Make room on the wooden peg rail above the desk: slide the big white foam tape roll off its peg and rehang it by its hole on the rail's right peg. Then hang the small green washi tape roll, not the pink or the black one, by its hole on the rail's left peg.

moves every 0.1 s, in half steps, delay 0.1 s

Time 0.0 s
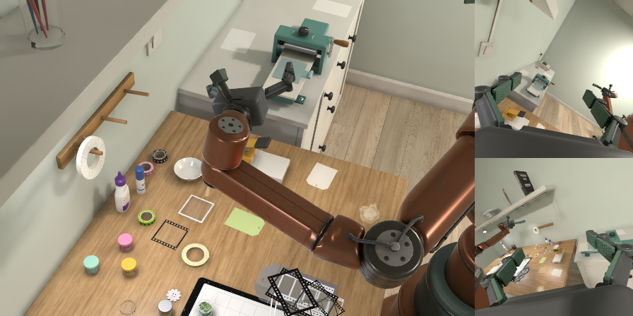C544 R676692606401507491492513599138e779748562 L523682509524510597593468480138e579699402

hold
L496502498501498502500
L489508496504494502500
L475518495508486503500
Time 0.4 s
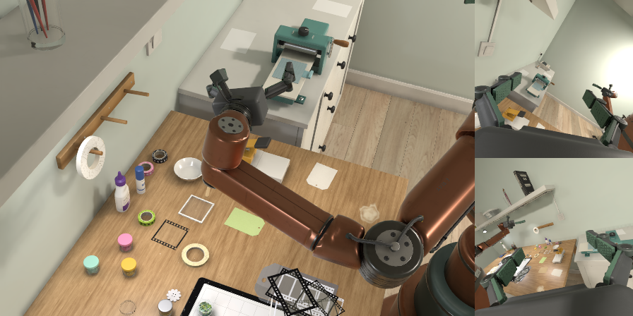C544 R676692606401507491492513599138e779748562 L522682509523510597593469481138e580699402

L459532493512478505500
L441544493515466508500
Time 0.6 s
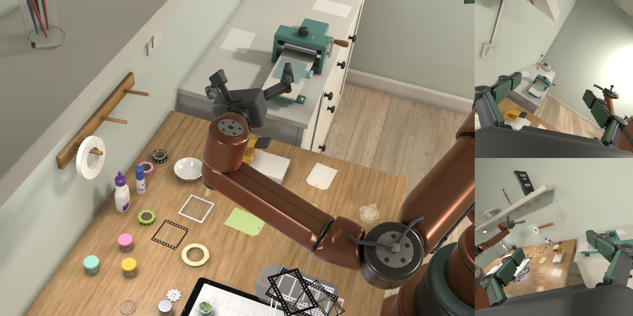C544 R676692606401507491492513599138e779748562 L520683509520508598594470483138e581702402

L427556494518454511500
L416564498517444514500
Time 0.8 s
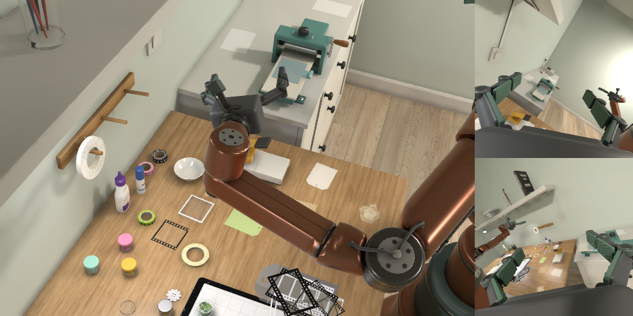C544 R676692606401507491492513599138e779748562 L516687508512504599596472490138e584708403

L415570502516436513500
L416570506513430512500
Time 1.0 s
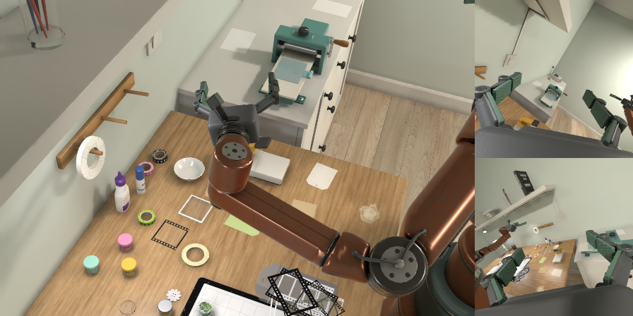C544 R676692606401507491492513599138e779748562 L509692508497500600597476503138e589715404

L420570511510428512500
L422568514508426512500
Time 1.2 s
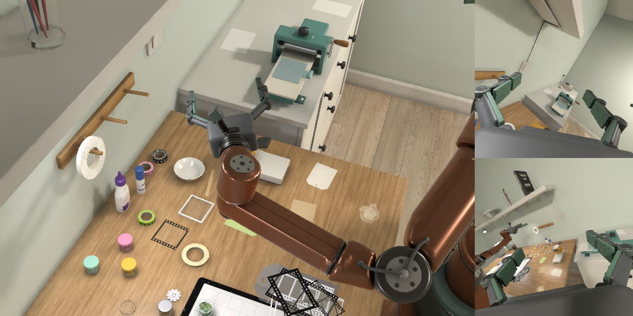C544 R676692606401507491492513599138e779748562 L503697508479496598596479520138e594723407

L422564514506426510500
L424564515504426507500
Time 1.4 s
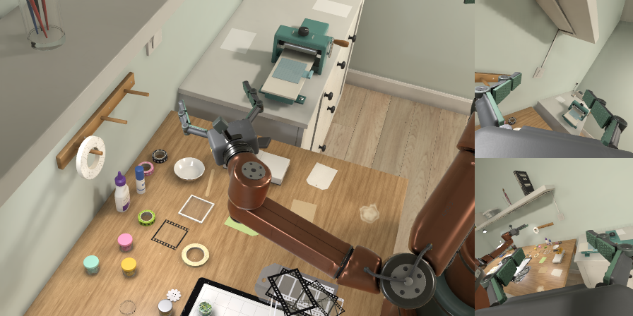C544 R676692606401507491492513599138e779748562 L497702510461493592591481537138e599730411

L424562513502426506500
L424564513503426503500
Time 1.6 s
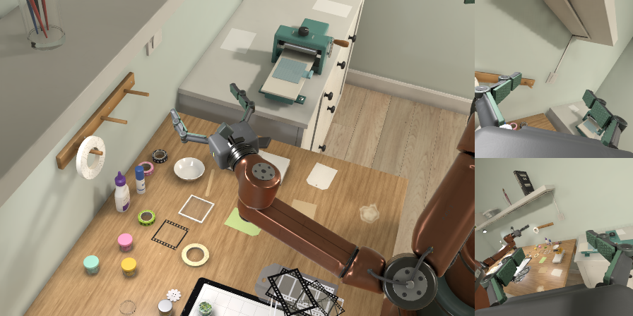C544 R676692606401507491493513599138e779748562 L491707511444491583583483554138e602736415

L423564508501426502500
L420562505500426497500e473520555
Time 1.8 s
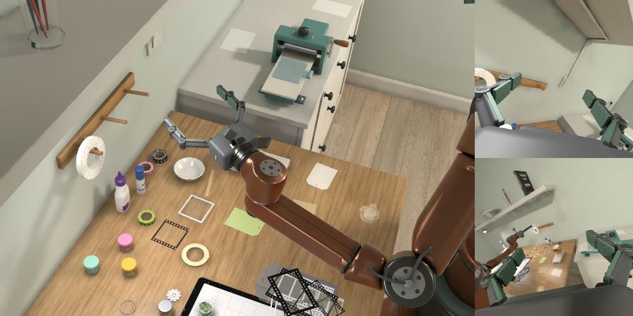C544 R676692606401507492493513599138e779748562 L485712512430489570571483569138e603741421

L415562499496428493500e446494544
L410558487493434485500e420468529
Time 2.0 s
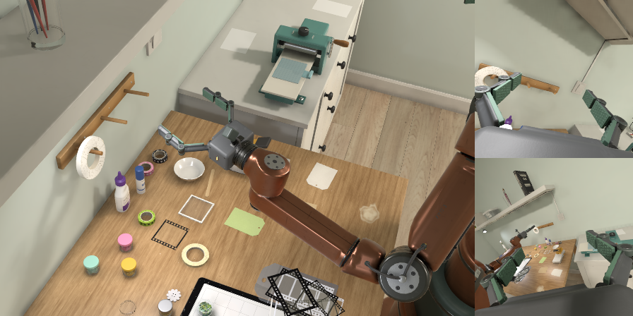C544 R676692606401507492493513599138e779748562 L479717512417490555556483581138e600742425

L405558476488440476500e405450521
L405550460481452466500e394424499
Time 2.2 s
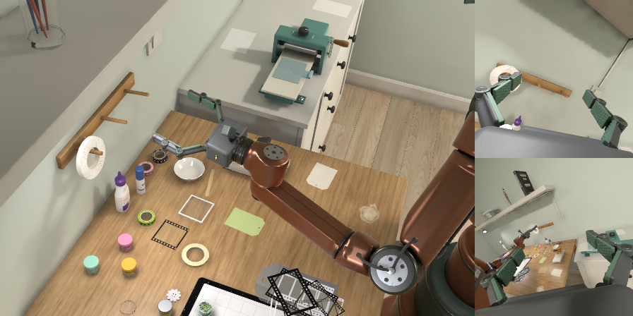C544 R676692606401507492493513599138e779748562 L472721512409493540541482589138e594739428

L408544448475466456500e388396477
L416532435469484448500
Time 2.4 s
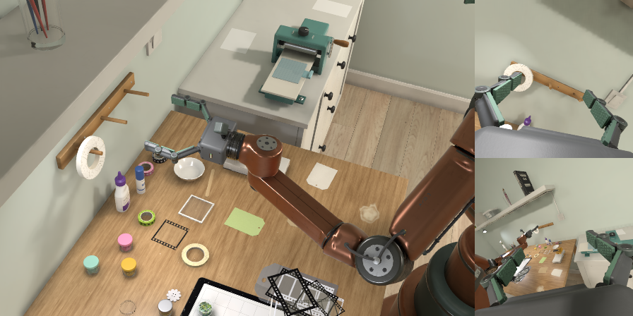C544 R676692606401507492493513599138e779748562 L464725509404502528528483595138e586733427

R502498499 L426520429466500442500
L439508426466512442500
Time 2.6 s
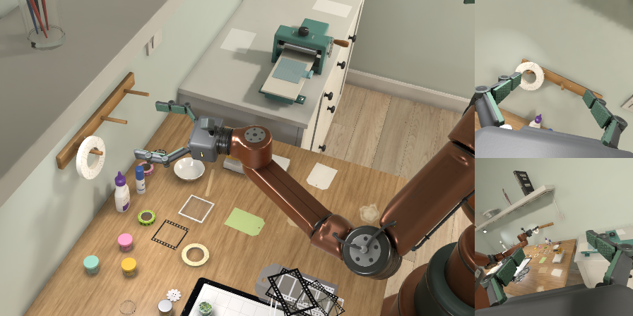C544 R676692606401507491492513599138e779748562 L458728504404516523521487597138e578722422

L453500430467520444500
L465496441470522449500e437282448
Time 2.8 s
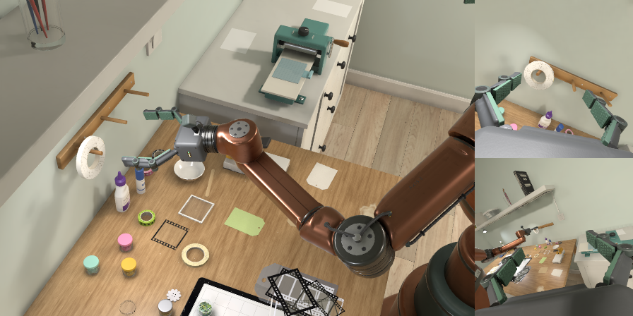C544 R676692605401507491492513599138e779748562 L452728498408532524523493597138e571705415

L474492451476520457500e454306471
L483492465483516467500e467350492
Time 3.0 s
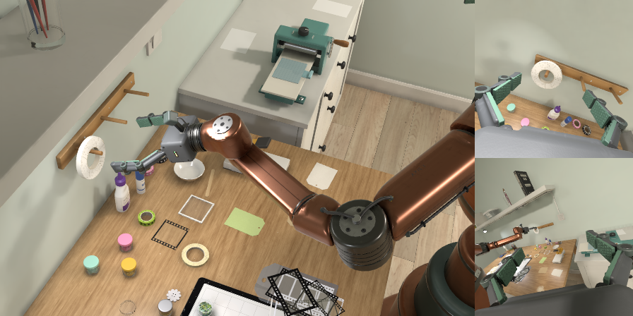C544 R676691605401507491492513599138e779748562 L450728493415546526528498596138e567689412

L488494476489510478500e480392498
L494496487494506487500e489434502
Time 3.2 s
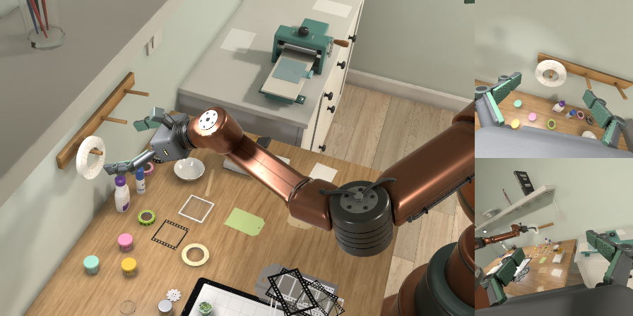C544 R676692606401507492493513599138e779748561 L448727490421554528533499595138e565679412

Le493464504
Re500502503
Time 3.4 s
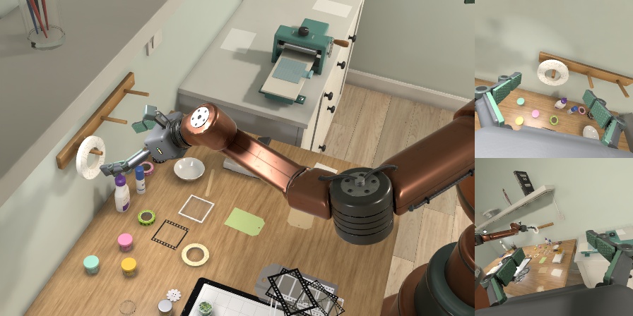C544 R676692606401507492493513599138e779748561 L448727489423557528534500594138e564676412

hold
L502500499
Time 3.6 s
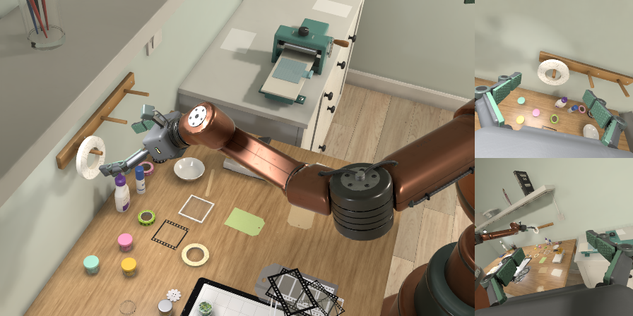C544 R676691606401507491492513599138e779748561 L448727489423558528534500594138e564675412

hold
hold
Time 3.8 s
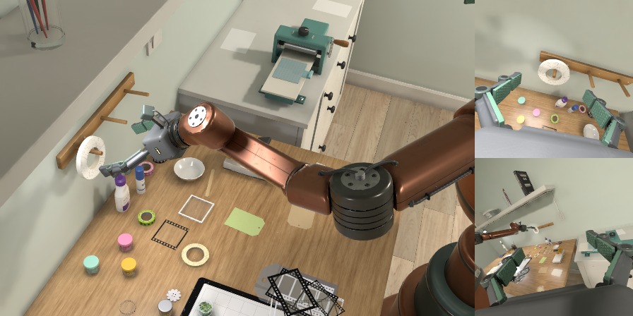C544 R676692605401507491492513599138e779748562 L448727489423558528534500594138e564675412

hold
L491506502500500500484
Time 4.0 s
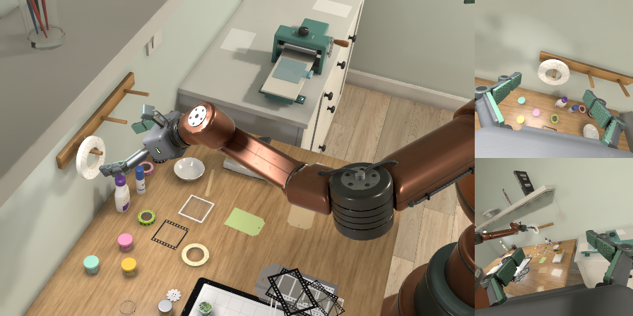C544 R676692606401507491492513599138e779748562 L448727489423558528534500594138e564675412

L478516508
L456534516
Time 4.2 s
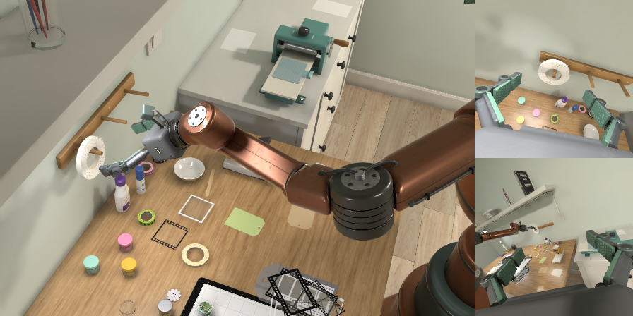C544 R676691605401507491492513599138e779748562 L447728489423558528534500594132e564675413

L437550525
L423558527
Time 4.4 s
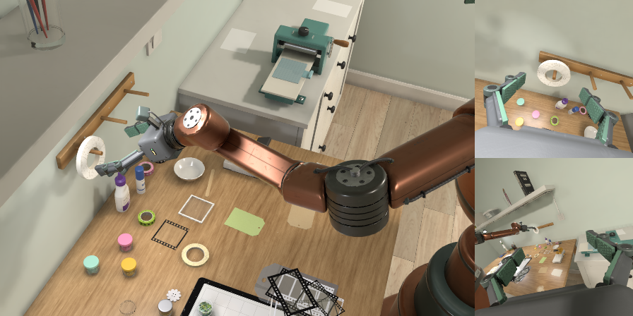C544 R676691605401507492493513599138e779748562 L443731491424558528534500594122e561677417

L420560529
L428552527
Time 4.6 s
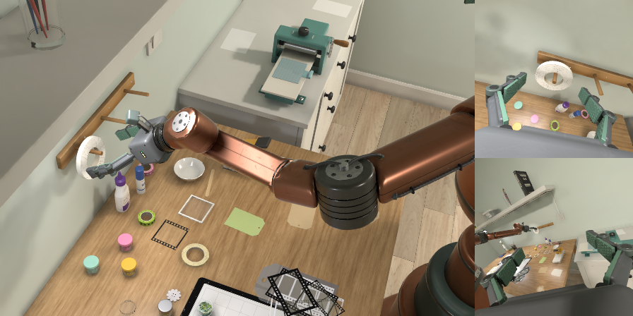C544 R676692606401507492493513599138e779748562 L436736493424558528534500594122e558680423

L443542523
L462528517
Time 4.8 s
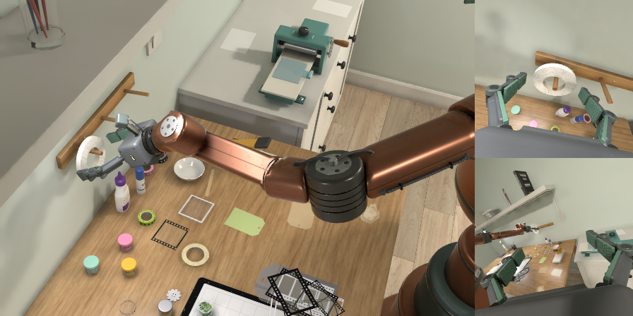C544 R676692606401507492493513599138e779748562 L431740495424558528534500594122e556684429

L478518511
L488510505
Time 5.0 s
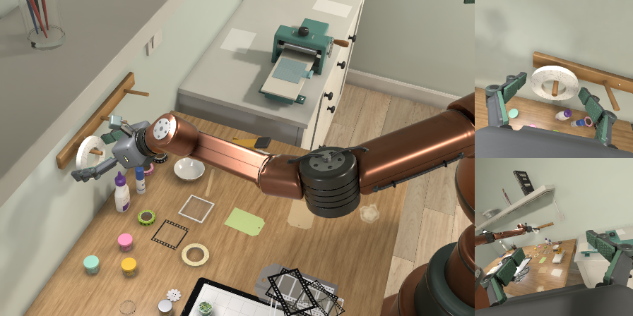C544 R676692606401507492493513599138e779748562 L429742496424558528534500594122e555686432

L494504502
hold
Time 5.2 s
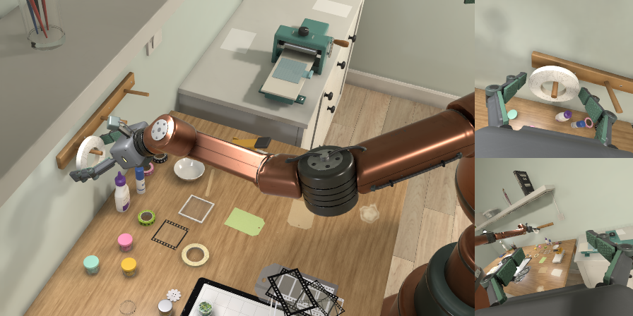C544 R676692606401507492493513599138e779748562 L428742496424558528534500594122e554686433

hold
hold
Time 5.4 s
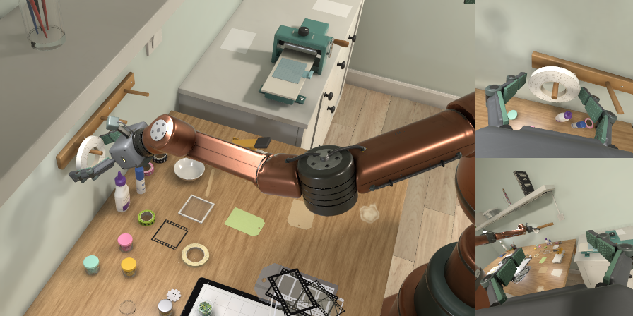C544 R676692606401507491492513599138e779748562 L428742496423558528534500594122e554686434

L501500502499500498469
hold
hold
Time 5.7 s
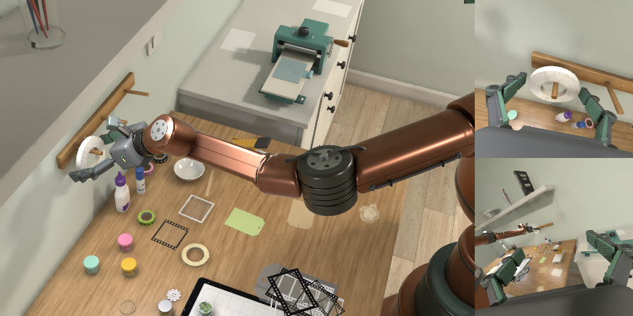C544 R676692606401507491492513599138e779748562 L428742496424558528534500594118e554686434

L502498499
hold
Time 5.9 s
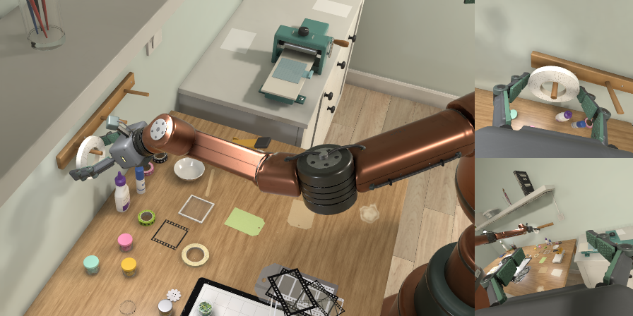C544 R676692606401507491492513599138e779748562 L428742496424559528534500594102e554686434

hold
hold
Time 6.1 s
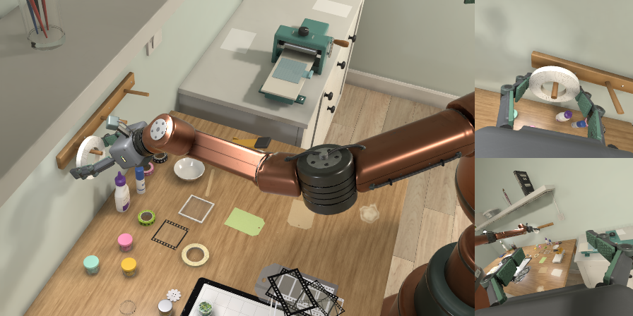C544 R676692606401507491492513599138e779748562 L428742496424559528534500594096e554686434

hold
hold
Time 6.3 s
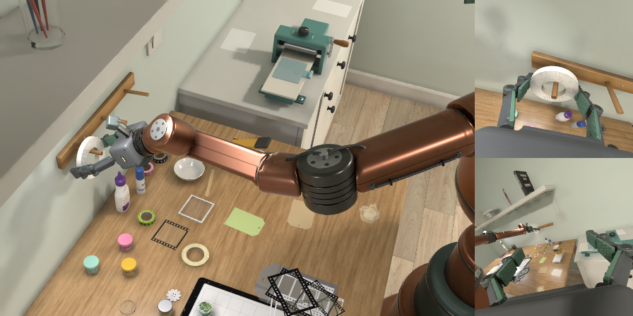C544 R676692606401507491492513599138e779748562 L428742496424559528534500594092e554686434

L503494500
L507490496
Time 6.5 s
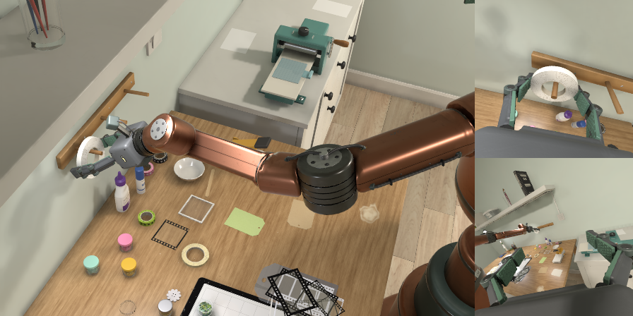C544 R676692606401507491492513599138e779748562 L428742496424559528534500594092e554686434

L519480492e509490474
L535474488e518482456
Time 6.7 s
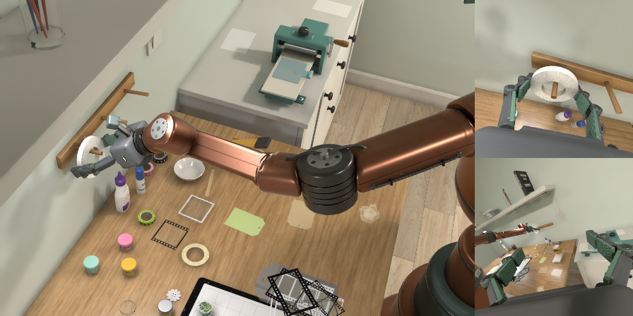C544 R676692606401507491492513599138e779748562 L429741496424559528534500594092e554685433

L556470489
L575470496
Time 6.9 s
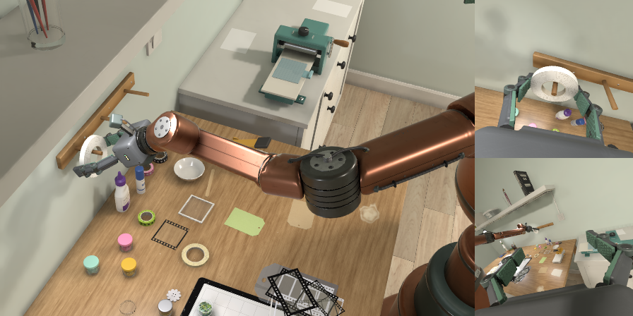C544 R676692606401507491492513599138e779748562 L432739495424559528534500594092e556683428

L588474520
L594478546
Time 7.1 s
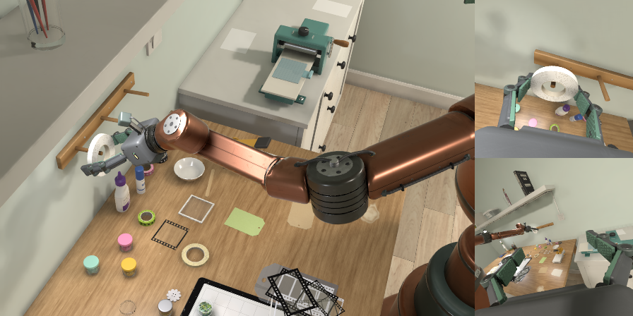C544 R676692605401507491492513599138e779748562 L438737495424559527534500594092e558681423

L589484582
L581492607e496528517
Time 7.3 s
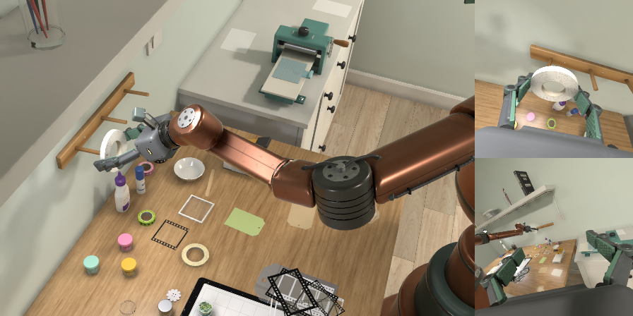C544 R676692605401507491492513599138e779748562 L445735499424559528534500594092e559681421

L570496627
L562498639
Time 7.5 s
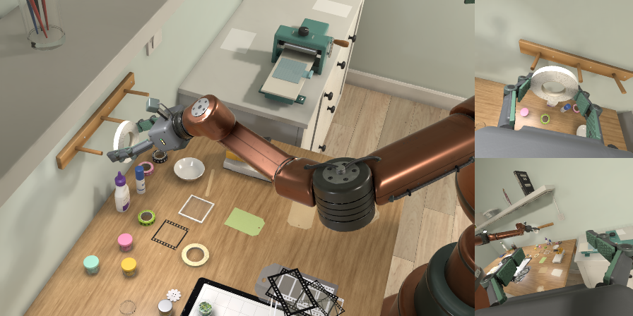C544 R676692606401507491492513599138e779748562 L451735508424559527534500594092e559684423

L556498645
L551498643
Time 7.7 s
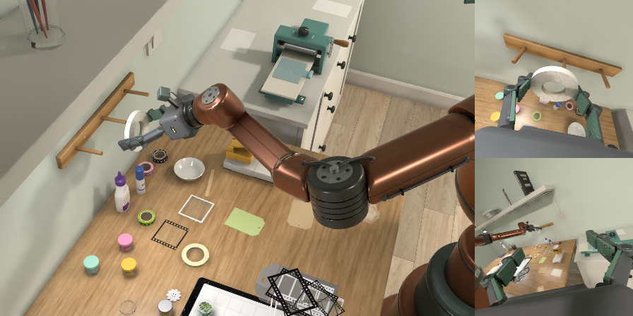C544 R676692605401507491492513599138e779748562 L455735519424559527534500594092e557687429

L542500638e477552590
L531500629e482552592
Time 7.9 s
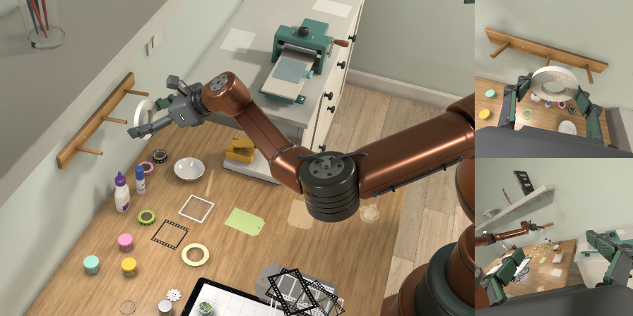C544 R676692606401507491493513599138e779748562 L459735530424558527534500594092e555691435

L518502611
L509500590
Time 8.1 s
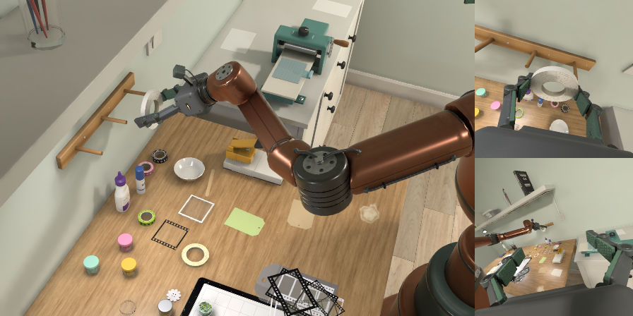C544 R676692606401507492493513599138e779748562 L461735539424559527534500594092e553695443

L502500561
L498500538
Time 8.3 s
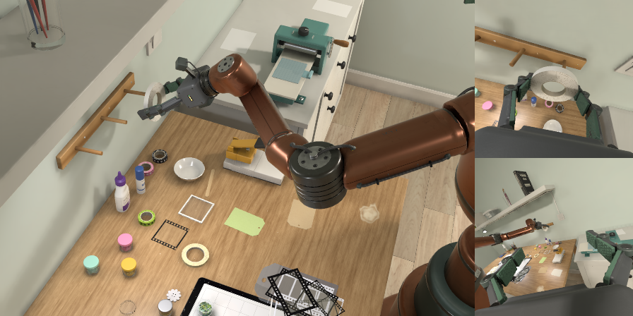C544 R676692606401507492493513599138e779748562 L461736545424559527534500594092e552697448

hold
L499500508
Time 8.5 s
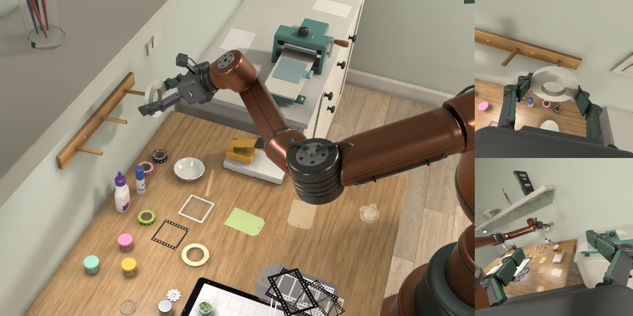C544 R676692606401507492493513599138e779748562 L461736547424559527534500594092e552698450

hold
hold
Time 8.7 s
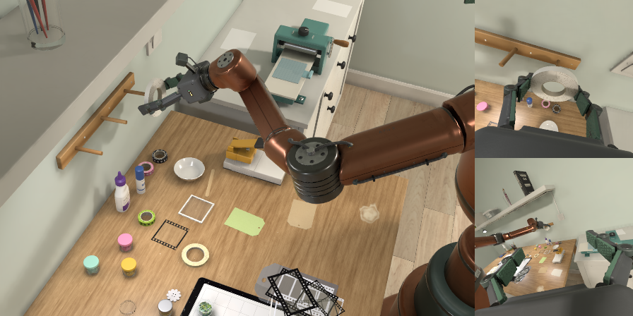C544 R676692606401507491492513599138e779748562 L461736548424559528534500594092e552698451

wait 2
L494500502
L484502506
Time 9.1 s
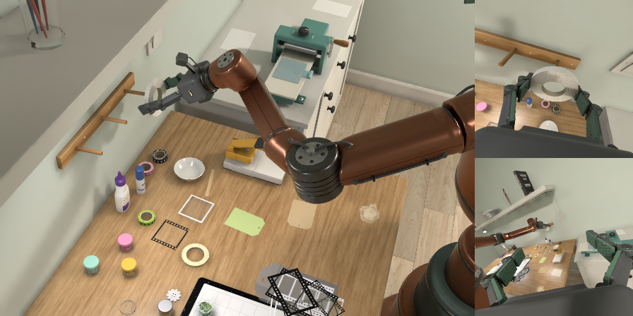C544 R676692606401507491492513599138e779748562 L461736548424559528534500594092e552698451

L466506513
L450508519
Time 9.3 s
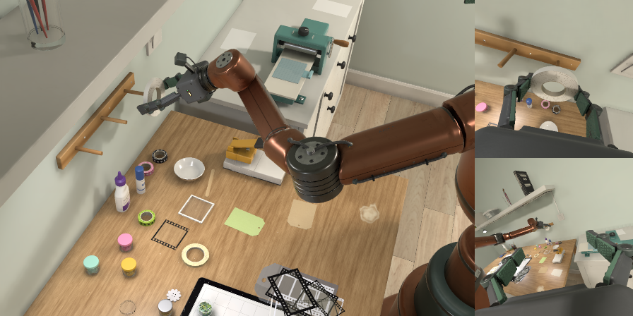C544 R676692606401507491492513599138e779748562 L459736549424559528534500594092e552698452

L440514522
L440518522
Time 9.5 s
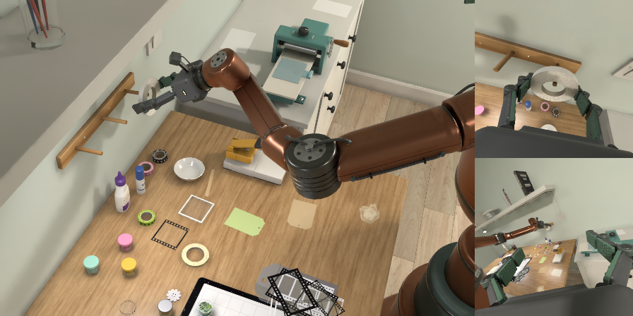C544 R676692606401507491492513599138e779748562 L454737550424559528534500594092e551699456

L452522518
L464524513
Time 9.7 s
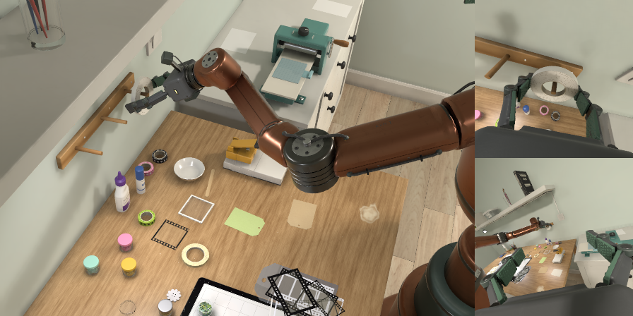C544 R676692606401507492493513599138e779748562 L450739552424559528534500594092e551699461

L478522508
L487518503
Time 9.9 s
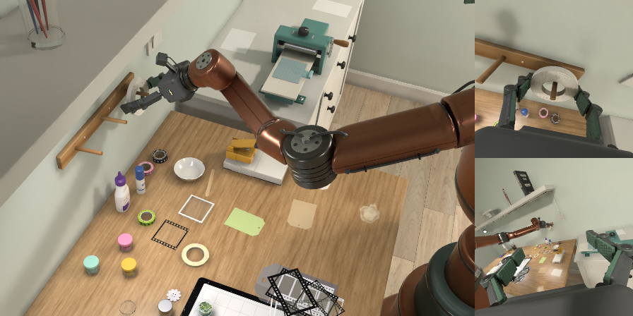C544 R676692606401507492493513599138e779748562 L448741553424559528534500594092e551700463

hold
hold
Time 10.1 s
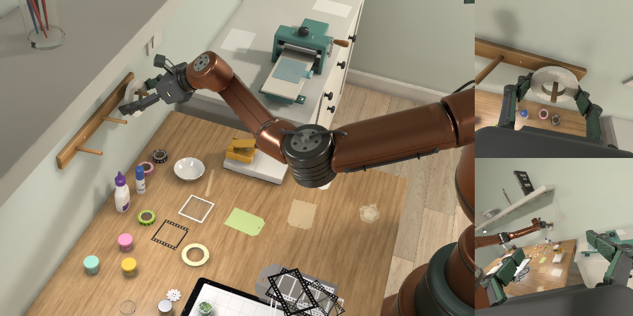C544 R676692606401507491492513599138e779748562 L447742553424559528534500594092e551701464

hold
hold
L500500500500500500528
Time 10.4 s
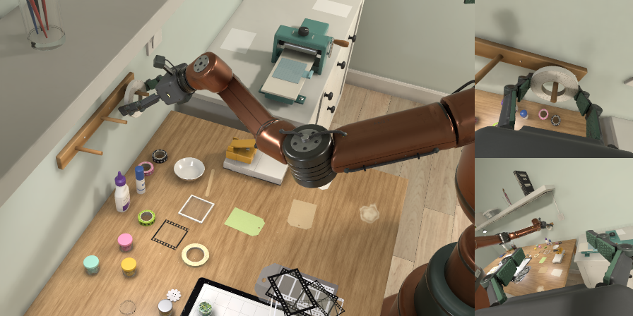C544 R676692606401507491492513599138e779748562 L447742553424559528534500594092e551701464

hold
hold
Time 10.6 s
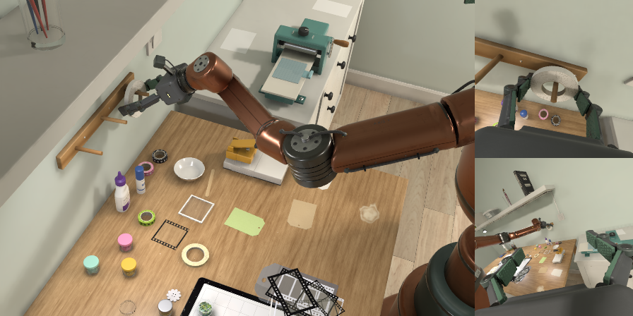C544 R676692606401507491492513599138e779748562 L447742553424559528534500594096e551701464

hold
hold
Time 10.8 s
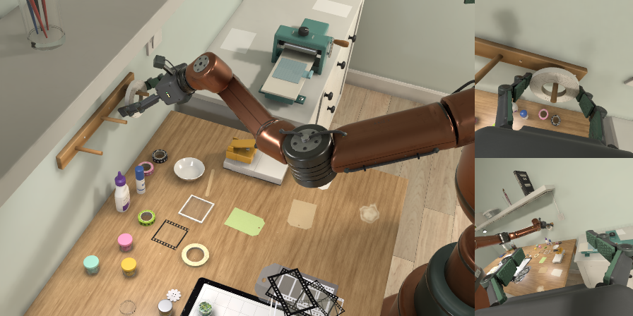C544 R676692606401507491492513599138e779748562 L447742553424559528534500594111e551701464

hold
hold
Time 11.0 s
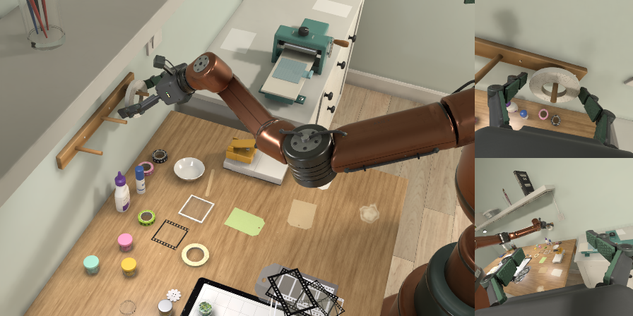C544 R676692606401507491492513599138e779748562 L447742553424559528534500594120e551701464

hold
L509496495
L521492490
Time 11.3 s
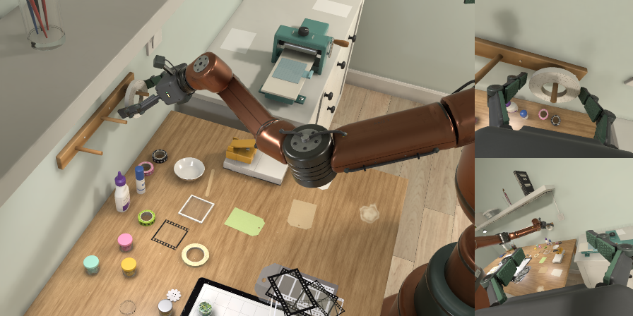C544 R676692606401507491492513599138e779748562 L447742553424559528534500594120e551701464

L540486482
L557484475
